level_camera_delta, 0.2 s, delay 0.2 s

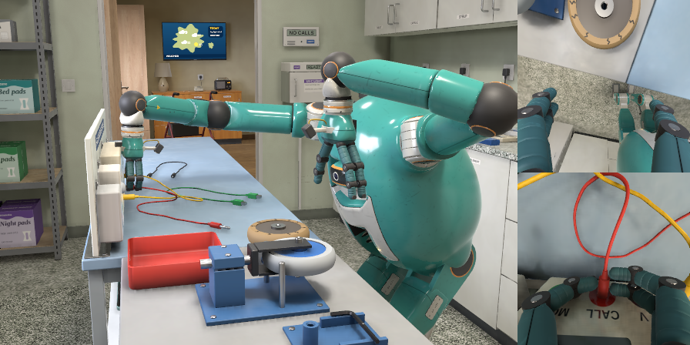R -350 348 1460, -6 100 -3, 37 -1 -93, 14, tips 0 -16 129, 12 15 130, -12 15 130. L 160 256 1118, 0 100 0, -42 0 91, 126, tips 0 75 145, 12 -74 147, -12 -74 147. Base. Camera 1260, 0 20 98, 100 1 0

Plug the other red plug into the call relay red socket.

R501495500500500500505t500497501i500503501m500503500 L500500500 B500500500
